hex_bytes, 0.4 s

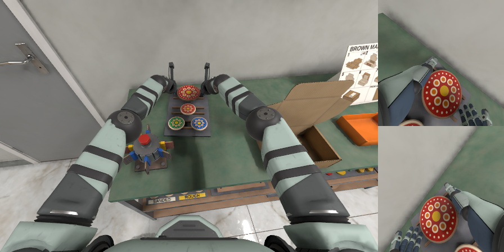R 26 491 645, -79 35 50, 59 64 49, 25, tips 47 87 62, 22 120 82, 4 129 85, -15 122 82. L -24 494 651, 81 37 46, 58 -62 -53, 25, tips 47 -87 63, 22 -121 81, 3 -129 85, -15 -122 82. Base. Head 0 52. Camera 1375, 0 79 61, 100 0 0

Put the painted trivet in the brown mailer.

7E280F808800800800B1E8008008008008008008008008008008008007E77E9811800800800B02800800800800800800800800800800800800800800800800800
